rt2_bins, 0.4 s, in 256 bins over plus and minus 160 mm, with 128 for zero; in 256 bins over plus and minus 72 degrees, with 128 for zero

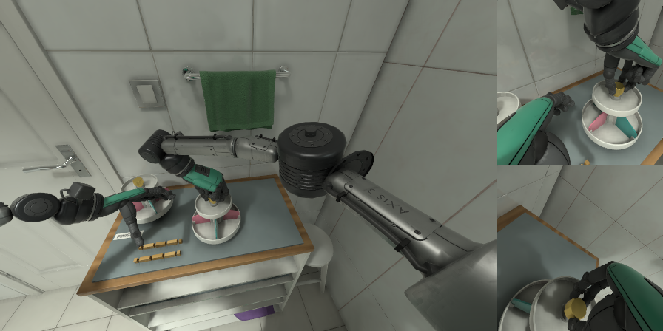R 485 28 162, 1 1 -100, -9 -100 -1, 19, tips 13 28 124, 26 62 125, 4 61 124, -10 43 56, -22 42 51. L 431 173 163, -18 -54 -82, -95 31 0, 96, tips 15 28 114, 21 -120 114, 4 -122 116, -13 -122 112, -28 -118 91. Base. Camera 114 -15 553, 79 -15 -60, -17 -98 1

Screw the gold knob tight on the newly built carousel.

0 128 127 130 128 129 128 241 126 113 137 129 136 131 129 135 133 128 128 128 128 128 128 128 128 128 128 128 128 0 128 128 128 128 128 128 128 128 128 128 128 128 128 128 128 128 128 128
